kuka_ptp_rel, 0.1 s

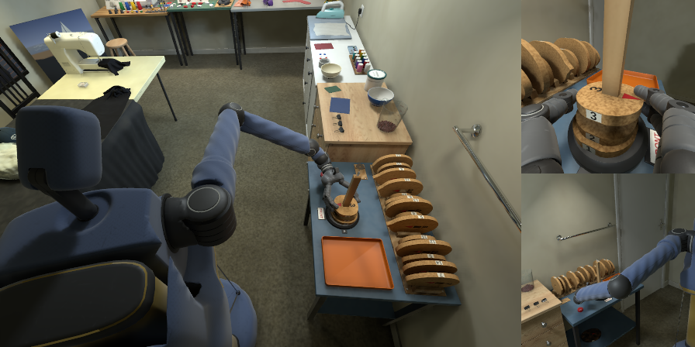R joints 83 9 120 95 18 63 47, 254 -803 76, -98 -10 -18, -10 100 0, 98, tips 0 -61 177, 15 53 178, -15 65 178. Torso joints 619. Base. Camera -281 -339 1060, 63 -9 -77, -20 -98 -5

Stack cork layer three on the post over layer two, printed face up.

GRIP(83.6)
SET_thumb({thumb_x 0.0, thumb_y -5.0, thumb_z -0.4})
SET_index({index_x 0.0, index_y 1.7, index_z 0.0})
SET_middle({middle_x 0.0, middle_y 4.9, middle_z 0.5})
